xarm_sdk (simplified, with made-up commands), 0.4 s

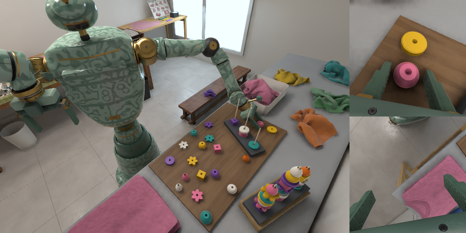R 398 -106 370, 0 0 -100, 0 100 0, 110. L 326 768 30, 54 51 -67, 69 -72 1, 53. Base. Camera 867 227 733, -72 10 -68, 22 97 -9
right.set_servo_cartesian([397.6, -106.1, 369.7, -179.9, -0.2, -180.0])
right.set_gripper_position(850)
left.set_servo_cartesian([326.4, 767.9, 30.0, 178.8, -47.8, 44.7])
left.set_gripper_position(406)
base.move(0.0, 0.0, 0.0)

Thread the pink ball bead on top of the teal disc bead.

right.set_servo_cartesian([397.8, -106.0, 369.6, -179.9, -0.2, -180.0])
left.set_servo_cartesian([326.2, 768.9, 30.0, 178.9, -47.8, 44.7])
left.set_gripper_position(190)
base.move(0.0, 0.2, 0.0)
